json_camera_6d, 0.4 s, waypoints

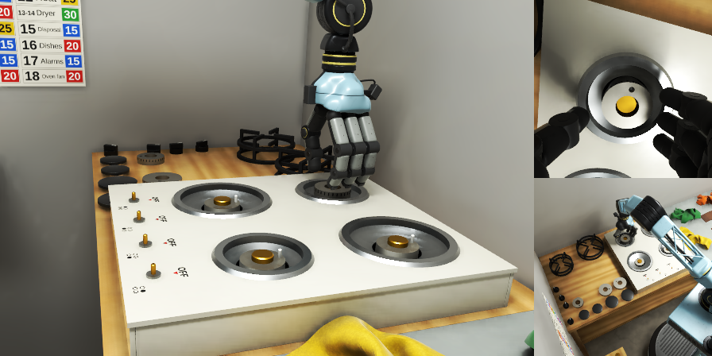R 117 -19 951, -4 96 28, 49 26 -83, 78, tips 0 -51 176, 30 49 178, 0 50 178, -30 49 178. Camera 365, 4 -95 -30
{"arm": {"position": [0.117, -0.019, 0.951], "rotation": [0.869, -0.102, 0.485, 0.494, 0.264, -0.829], "gripper": 0.078, "thumb": [0.000, -0.051, 0.176], "index": [0.030, 0.049, 0.178], "middle": [0.000, 0.050, 0.178], "ring": [-0.030, 0.049, 0.178]}}

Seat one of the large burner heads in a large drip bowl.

{"arm": {"position": [0.041, -0.041, 0.987], "rotation": [0.577, -0.205, 0.791, 0.816, 0.194, -0.545], "gripper": 0.097, "thumb": [0.000, -0.061, 0.176], "index": [0.030, 0.059, 0.178], "middle": [0.000, 0.059, 0.178], "ring": [-0.030, 0.059, 0.178]}}
